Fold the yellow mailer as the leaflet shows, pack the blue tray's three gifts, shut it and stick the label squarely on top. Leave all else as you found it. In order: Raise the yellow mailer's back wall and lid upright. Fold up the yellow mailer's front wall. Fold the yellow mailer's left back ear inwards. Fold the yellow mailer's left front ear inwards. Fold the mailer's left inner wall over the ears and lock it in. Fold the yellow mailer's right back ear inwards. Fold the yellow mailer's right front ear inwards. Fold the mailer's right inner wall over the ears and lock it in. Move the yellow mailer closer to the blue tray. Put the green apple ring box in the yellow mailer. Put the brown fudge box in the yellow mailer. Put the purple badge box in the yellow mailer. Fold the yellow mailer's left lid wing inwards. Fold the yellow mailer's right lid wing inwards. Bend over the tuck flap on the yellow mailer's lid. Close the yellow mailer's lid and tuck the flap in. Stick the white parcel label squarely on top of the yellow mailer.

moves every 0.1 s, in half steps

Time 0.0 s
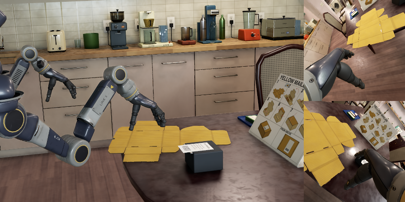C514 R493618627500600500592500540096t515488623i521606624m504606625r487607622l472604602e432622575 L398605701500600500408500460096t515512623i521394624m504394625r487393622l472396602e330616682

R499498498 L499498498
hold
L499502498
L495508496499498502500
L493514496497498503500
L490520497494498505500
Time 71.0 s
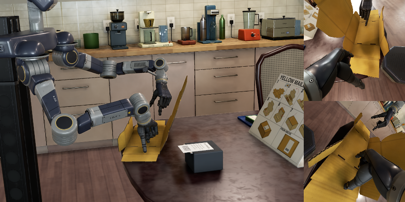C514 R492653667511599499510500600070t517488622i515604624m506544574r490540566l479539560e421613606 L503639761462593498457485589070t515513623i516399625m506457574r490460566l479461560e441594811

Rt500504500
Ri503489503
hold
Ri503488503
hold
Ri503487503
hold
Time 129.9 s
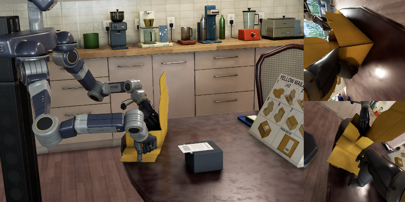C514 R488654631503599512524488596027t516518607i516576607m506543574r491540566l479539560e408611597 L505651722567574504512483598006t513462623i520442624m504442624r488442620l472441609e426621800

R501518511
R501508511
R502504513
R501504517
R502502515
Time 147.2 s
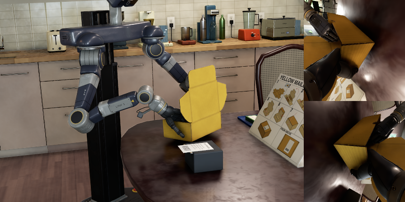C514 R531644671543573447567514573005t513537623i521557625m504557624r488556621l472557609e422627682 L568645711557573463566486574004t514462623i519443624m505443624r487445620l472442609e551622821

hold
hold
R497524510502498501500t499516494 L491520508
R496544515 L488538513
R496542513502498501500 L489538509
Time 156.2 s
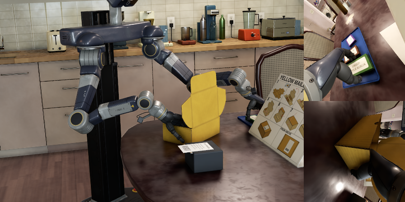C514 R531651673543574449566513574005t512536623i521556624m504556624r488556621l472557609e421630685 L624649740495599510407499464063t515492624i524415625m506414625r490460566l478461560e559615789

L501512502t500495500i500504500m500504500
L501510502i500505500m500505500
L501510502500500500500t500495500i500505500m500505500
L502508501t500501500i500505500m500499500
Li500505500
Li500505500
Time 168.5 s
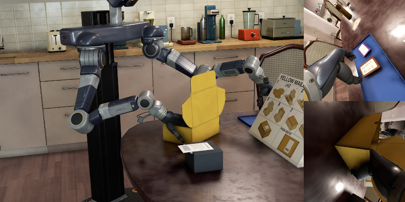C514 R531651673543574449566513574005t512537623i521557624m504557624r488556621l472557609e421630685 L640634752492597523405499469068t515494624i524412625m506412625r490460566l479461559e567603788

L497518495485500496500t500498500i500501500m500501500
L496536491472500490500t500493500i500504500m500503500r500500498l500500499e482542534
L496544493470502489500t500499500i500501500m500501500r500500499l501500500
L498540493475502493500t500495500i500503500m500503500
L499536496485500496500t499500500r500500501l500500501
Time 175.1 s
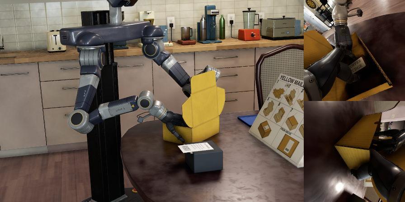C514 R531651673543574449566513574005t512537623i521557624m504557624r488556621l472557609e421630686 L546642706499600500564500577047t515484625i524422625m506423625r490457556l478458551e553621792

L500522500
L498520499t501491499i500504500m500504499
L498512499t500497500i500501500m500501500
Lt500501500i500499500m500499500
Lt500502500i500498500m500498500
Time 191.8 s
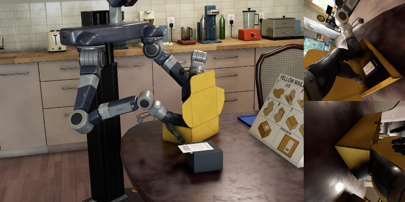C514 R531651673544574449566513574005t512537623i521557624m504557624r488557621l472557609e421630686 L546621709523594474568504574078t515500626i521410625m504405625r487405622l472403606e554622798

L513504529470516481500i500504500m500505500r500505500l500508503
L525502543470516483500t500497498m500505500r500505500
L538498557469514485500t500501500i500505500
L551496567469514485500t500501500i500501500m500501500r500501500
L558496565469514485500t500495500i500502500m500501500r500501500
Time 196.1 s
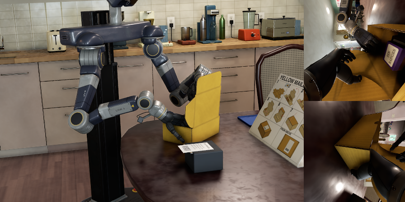C514 R531651673543574449566513574005t512537623i521557624m504557624r488557621l472557609e421630685 L554617695535553423582522552061t515490624i521414625m504414625r487413622l472411609e537634806

hold
Lt498503500
Lt498504500
hold
Lt499504500
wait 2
Lt499503500
Lt499503500
hold
L499500512498502499500
L487498552497508503500
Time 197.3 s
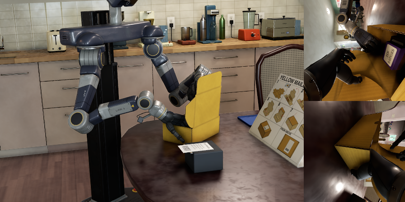C514 R531651673543574449566513574005t512537623i521557624m504557624r488557621l472557609e421630685 L554617697534552422583522551066t514494624i521414625m504414625r487413622l472411609e536634806

L481494588498508508500t500502500
L489496597508498507500t500501500
L495500590519486506500t500499500
L488506578527480506500t501498500
L480510561528478504500
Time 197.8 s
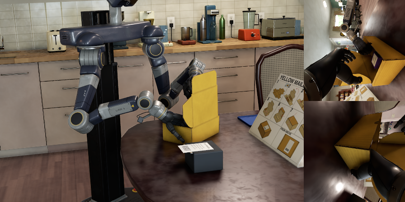C514 R531651673543574449566513574005t512537623i521557624m504557624r488557621l472557609e421630686 L551617721538564433577519561066t515494624i521414625m504414625r487413622l472411609e521639812

L483508539520484502500e486504506
L491504518510492501500t500499500e498500506
L498500506e503500503
hold
L498500499
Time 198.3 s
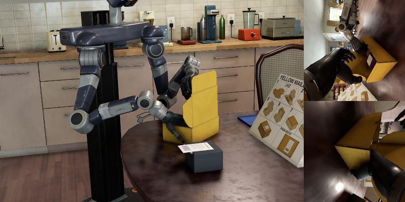C514 R531651673543574449566513574005t512537623i521557624m504557624r488557621l472557609e421630685 L549618725541568439573515567065t515493624i521414625m504414625r487413622l472411609e519640813

hold
Rt505518493i499492497 L500486500t500494500i500506500m500506500r500506500l500507500
Ri499491497r500499500 L503444497502496501500t500488500i500513500m500512500r500512500l500514500
Rt505519493 L506406493503494503500t500488500i500512500m500512500r500512500l500513500
L504390493503494503500t500489500m500510500r500510500l500505500
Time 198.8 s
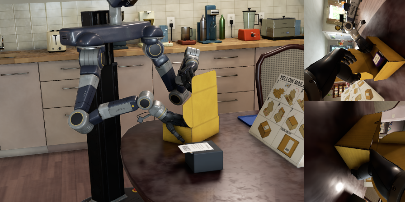C514 R531651673543574449566513574005t512537623i520557624m504557624r488556621l472557609e421630685 L550604725542570442571515569041t515482624i521426625m504426625r487425622l472425609e536634814

L496408491504492501500t500497500i500505500m500505500l500504500
L475464484510488495500t500497500m500503500
L459524482518484489500t500499500i500501500
L456562485518484487500t500492498i500503499m500503499
L473582494515488490500t500499500i500501500m500501500e459532505
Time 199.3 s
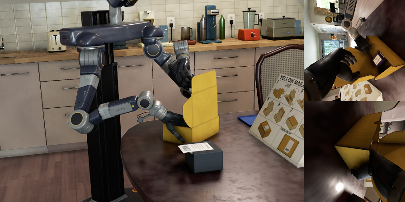C514 R531651673543574449566513574005t512537623i520557624m504557624r488556621l472557609e421630685 L543605722553573457562500578029t515475624i521431625m504431625r487429622l472428609e552624807

L504590509509496496500t500494499i500503500m500502500e421554544
L534592520504502501500t500502501i500499501m500499501
L545592524499504504500m500499500
L546584515498504506500
L540570499499504504500
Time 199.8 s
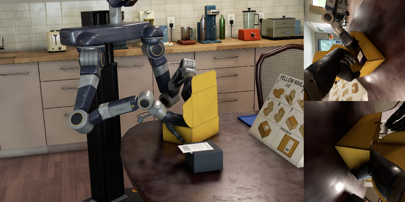C514 R531651673543574449566513574005t512538623i520557624m504557624r488557621l472557609e421630685 L552629726551575458563500577031t515476625i521430626m504431625r487429622l472428609e523638817

L536558485
L532552476500500500500
L530548475t500494500i500506500m500505500r500505500l500505500
L528546477
L525540480501500498500t500494500i500507500m500505500r500506500l501505500
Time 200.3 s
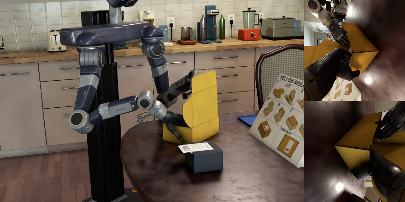C514 R531651673543574449566513574005t512538623i520557624m504557624r488557621l472557609e421630685 L561643720551575458564500577021t515471625i521435626m504435625r487434622l472432609e519640816

L515530486503500497500t500495500i500507500m500505500r500506500l501505500
R497516495 L509520492503500497500t500496500i500507500m500505500r500506500l500505500
R497506497 L503514497506500495500t500495500i500507500m500505500r500506500l500504500
R499496498t503512496i500494498m500498499 L501514498506500495500t500495500i500507499m500505500r500506500l500504500
R499486498t500503499i500498499m500499499 L498512499506500495500t500495500i500502499m500505500r500506500l500505500
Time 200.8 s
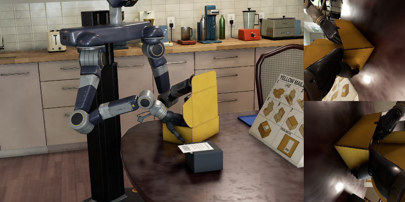C514 R531650673543574449565513574005t513538623i521558625m504558624r488557621l472557609e422630685 L563648718554575461564495577008t515466625i521444626m504443625r487443622l472439609e520639816

R499480498t499499500i500501500m500501500r500501500l500501500 L498512499506500495500t500500499m500505500r500506500l500505500
R498486499t499498500i500502500m500502500r500502500l500503500 L499514502506500495500t500500499m500505500r500505500l500505500
R496488501t500497500i500503500m500503500r500504500l500504500 L499514502506500495500t501490497i500507498m500501499r500502499l500506500
R493472502500500500500t500494500i500505500m500505500r500507500l500507500 L501512502505500497500t502481495i499511497m500502498r500503499
R485452508t501487500i500513500m500512500r500513500l498514500 L501514502505500497500t503474490i499514495m500504497r501504498
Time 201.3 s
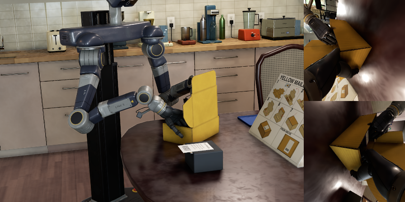C514 R530644673543574448566514574017t512532623i521564625m504563624r488563621l472564609e422628683 L563650718556574464563489577005t514464625i521444626m504445625r487447622l472448609e521639815

R470432525t502489501i500514500m500510501l500511500 Lt504474490m500505497r501503499
R457422533500498500500t502492501i500507501r500507500l501509500 Lt504475490r501504498
R459428528501496496500i500500501
R469444512503490488500t501494500i500502500m500505500r500505500l501506500
R489466488504482480500t501487500i500511500m500513500r500513500l500513500
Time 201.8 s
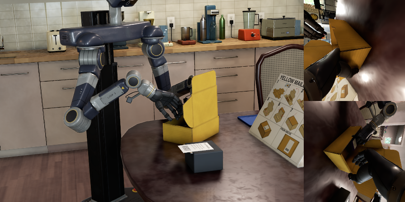C514 R521626678551571452562508578041t515519624i521575626m504575625r488576621l472578609e418626681 L563650718557574465563488576004t514464625i521444626m504445625r487447622l472448609e522639815

R503482468505478474500t501486500i500513500m500514500r500513500l500513500
R510486459506476473500t500491500m500509500
R512486458504476472500t500496500
R512488458504476472500
R512488460505476470500
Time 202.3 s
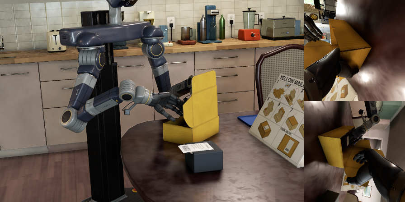C514 R525622668577557470543491590064t515507624i521586626m504586625r488587621l472589609e414627684 L563650718557574465563488576004t514464625i521444626m504445625r487447622l472448609e522639815

R514488460505476470500
R514488460504476472500
R514488460504476472500
R511490468503480476500
R507494483500490485500
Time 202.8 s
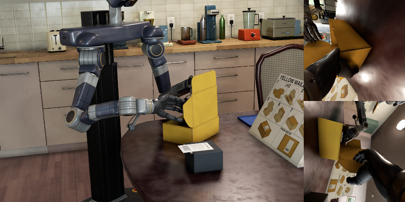C514 R528619658592537488521479596064t515507625i521587626m504586625r488587621l472589609e420626680 L563650718557575465563488576004t514464625i521444626m504445625r487447622l472448609e522639815

hold
R501498504500500500500
hold
R505500506e497496497
R516500511498504501500e499498498
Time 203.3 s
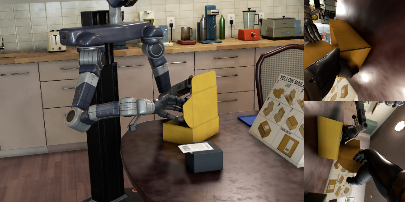C514 R529618658593536489520479596064t515507625i521587626m504586625r488587621l472589609e420625680 L563650718557575465563488576004t514464625i521444626m504445625r487447622l472448609e522639815

R524500517498506501500e504502501
R529500523497506503500
R522500525497508503500
R502500528496510505500 Lt505476490i499514494m501504498r501503499
R487500532498510508500r500502500
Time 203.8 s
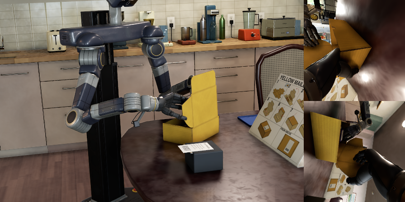C514 R533619664590539480528483594066t515505624i521587626m504586625r488587621l472589609e420627682 L563650718557574465563488576004t514464624i521445626m504445625r487447622l472448609e521639815

R478498533501506504500
R476496539504498501500t500503500
R478494546510484501500
R484492549515472498500t501505500e499496496
R494492550516468494500t502506500
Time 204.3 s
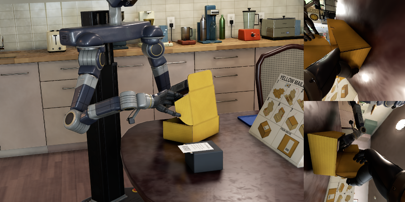C514 R527617675592540494517475595067t514504624i521587626m504586625r487587621l472589609e417629686 L563650718557574464563488576004t515464624i522444626m504445625r488447622l472448609e521639815

R506492552516472496500t502507501
R524492553510484501500
R542494550505498506500
R557496541499510510500t501505500e523490480
R564498531496518513500t500504500
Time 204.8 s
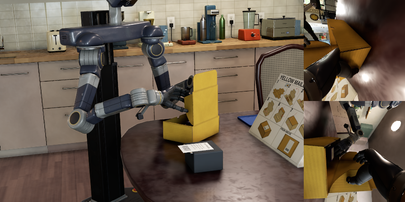C514 R537616687590544500514471595063t516508625i521587626m504586625r487587621l472589609e422628683 L563650718557574464563488576004t515464624i522444626m504445625r488448622l472448609e521639815

R561500518494520513500
R555504510493520510500
R551504502493520510500
R542504500493516508500
R523502498t498501500
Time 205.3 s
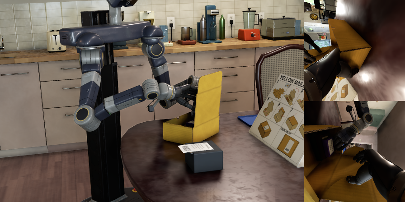C514 R550617688583552482533479592061t516510625i521587626m504586625r487587621l472589609e430623676 L563650718557574465563488577004t515464624i522445626m504445625r488447622l472448609e521639815

Rt498500500
R500498500500500500500t498499499
hold
Rt498498499
Rt497498500
Rt497497500
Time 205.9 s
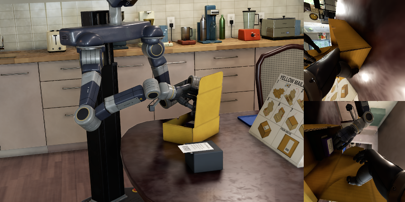C514 R550617688583553482533478592062t516509624i521587626m504586625r487587621l472589609e431623675 L563650718557574465563488577004t515464624i522445626m504445625r488447622l472448609e521639815

Lt506476491m500503499r500504498
R502500501
hold
Rt498497500
hold
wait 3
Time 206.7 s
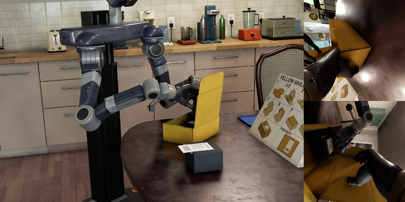C514 R550617688583553482533478592064t515507624i521587626m504586625r487587621l472589609e431623675 L563650718557574465563488577004t515464625i522445626m504445625r487448622l472448609e521639815

R487500500500498500500
R445498503505492497500t498497501e457514519
R410494501506492500500
R403494490504502509500
R413500485502514521500t501502500
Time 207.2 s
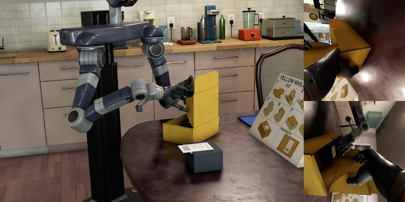C514 R537616687584553486530476592067t513504625i521587626m504586625r487587621l472589609e419626681 L563650718557574465563488577004t515464625i522445626m504445625r487448622l472448609e521639815

R422508496500520527500
R436510506497522526500e457490506
R460506509497514518500t501501500e473490499
R482502505499506510500e490494497
hold
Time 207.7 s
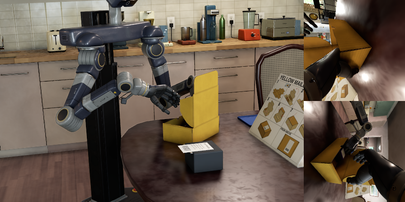C514 R519618686569568474548484586065t514507625i521587626m504586625r487587621l472589609e409625684 L563650718557574465563488577004t515464625i522445626m504445625r487448622l472448609e521639815

R499500502
hold
hold
R491470510512510501500
R482438520525520501500
R479426523529522502500
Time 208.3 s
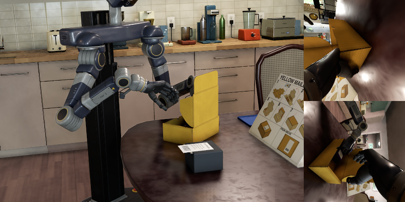C514 R517612688566571475555477581065t515507625i521587626m504586625r487587621l472589609e409624683 L563650718557574465563488577004t515464625i522445626m504445625r487448622l472448609e521639815

R479424523526522503500t500496500i500504500m500504500r500504500l500503499
R479416523518520509500e514438429
R481408524510516515500l500503499e527402401
R486408527507514519500e544378398
R495414532506514516500
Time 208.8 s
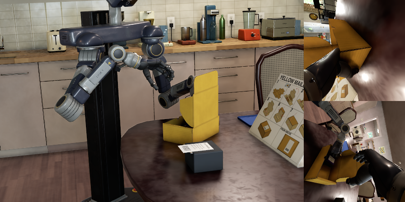C514 R511589694554581476570473566072t514503625i521590626m504590625r487591621l472593608e415604663 L563650718557574465563488577004t515464625i522445625m504445625r487448622l472448609e521639815

R517432536509518505500
R534454539513522491500
R545468540518526482500
R549472539519526478500
R548474541517526478500
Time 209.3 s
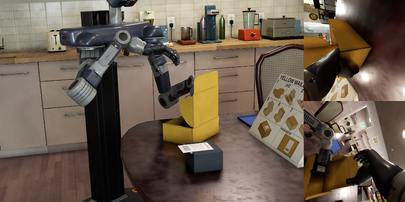C514 R520576704555580475579460546072t514503625i521590626m504590625r487591621l472593608e432589654 L563650718557574465563488577004t515464625i522445626m504445625r487448622l472448609e521639815

R548474541517526478500
R548474541519526478500
R550472542519528478500
R550472542519528478500
R548472541517526478500
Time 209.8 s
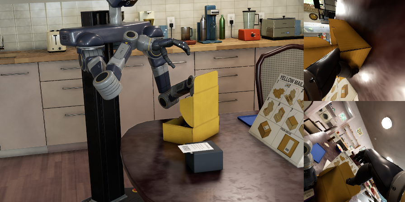C514 R534569715564572473577439517072t514503625i521590626m504590625r487591621l472593608e459584658 L563650718557574465563488577004t515464625i522445626m504445625r487448622l472448609e521639815

R549474539517526478500e594478542
R547478530517526476500e578480546
R538502497512522472500
R527530456506516471500
R520548425503512468500e408578471
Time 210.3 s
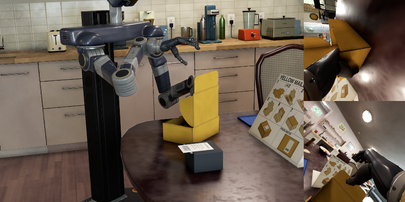C514 R545567716573560467561421493072t514503625i521590626m504590625r487591621l472593608e470586664 L563650718557574465563488577004t515464625i522445626m504445625r487448622l472448609e521639815

R516556411502512465500e384582475 Lt503475490i498513495m500505498r501503499
R514560408501510467500e380582490 Le494500505
R516560411501510467500e392576506
R516556417501510469500e416564517
R514548431500508473500e440548520
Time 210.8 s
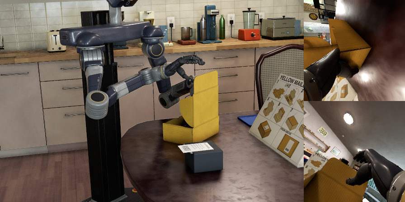C514 R550582691584536460534407487072t514503625i521590626m504590625r487591621l472593608e441607663 L562650718557574465563488577004t514464624i520445626m504445625r487447622l472448609e522639816

R507528460e469526514
Re491508504
hold
hold
hold
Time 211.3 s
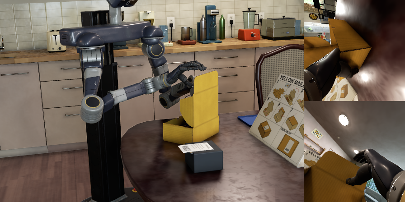C514 R551586686586531459527405487072t514503625i521590626m504590625r487591621l472593608e437610664 L562650718557574465563488577004t514464624i520445626m504445625r487447622l472448609e522639816

R501498502501500498500
R505508497 Lt506466483i500519491m501507496r501505498
R513526491 Lt507460479i500522490m501509495
R515536492 Lt508460478i500522489
R509532496
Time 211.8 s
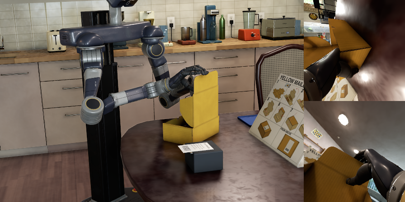C514 R553591684586530459527405486072t514503625i521590626m504590625r487591621l472593608e437612666 L563650718557574465563488577003t514463624i520445625m505446625r488447622l472448609e522639816

R507522496498500499500e499502502
R513514491e507496498
R520510487e511494497
R523510484i500498500m500499500r500498500l500499500e513496500
R524512482t501507500i500493501m500497500r500495500l500499500e513496500
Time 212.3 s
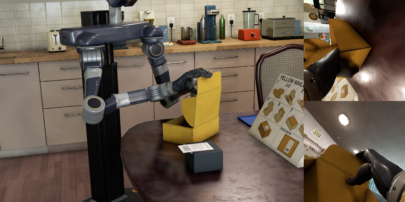C514 R557593681586529458526404487074t515503625i521595625m504590625r487590621l473596607e438611665 L563650718557574465563488577003t514463624i521445625m505446625r488447622l472448609e522639816

R523514484t501515500i500489501m500495500e513498500
R521518485502500501500t501517500i500487501l500497501e512500501
R518520489t500513500m500496500r500498500
R509528498t500503500i500490501m500498500
R490536512t499496500i500492501m500499500
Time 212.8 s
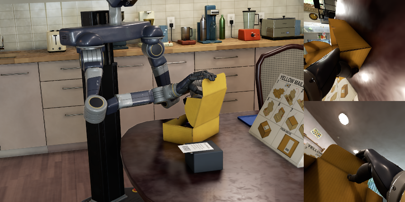C514 R560596678586529458526404488059t516516625i521595625m504585625r487587621l473596607e441611665 L563650718557574465563488577003t514463624i521445625m505446625r488447622l472448609e522639816

R474544524505500504500t499493500i500492501m500501500
R461538533507500510500t499488499i500495500m500506500r500505500
R453532539509500519500l498498501e467508505
R451528540512500524500r500504500e471500500
R451526538513498527500i500497501e475500499
